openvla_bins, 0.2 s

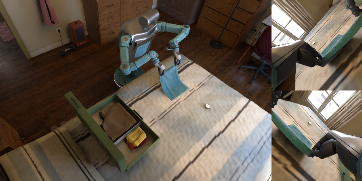R 251 -164 1689, 4 69 73, 76 45 -47, 1, tips 14 37 125, 20 54 126, 4 52 125. L 424 -277 1794, 0 71 70, -50 -61 62, 0, tips 18 -39 125, 23 -54 126, 4 -51 124. Base. Camera 1409, 7 -61 -79

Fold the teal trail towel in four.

117 126 143 132 124 131 0 128 128 128 128 128 128 128 128 128 118 126 143 133 126 130 0 128 128 128 128 128 128 128 128 128 128 128 128
